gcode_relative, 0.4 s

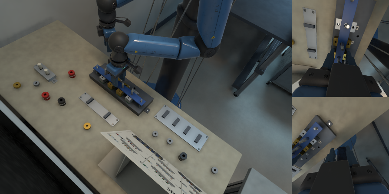R 281 -41 922, 0 0 -100, 0 -100 0, 36. L 288 149 893, 0 0 -100, -86 -51 0, 38. Base. Camera 444 647 1588, -29 -46 -84, -93 36 13

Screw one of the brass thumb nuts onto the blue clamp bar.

T2 G91 G1 X28.0 Y21.1 Z33.8 A-0.1 B-0.3 C19.0 S43.2
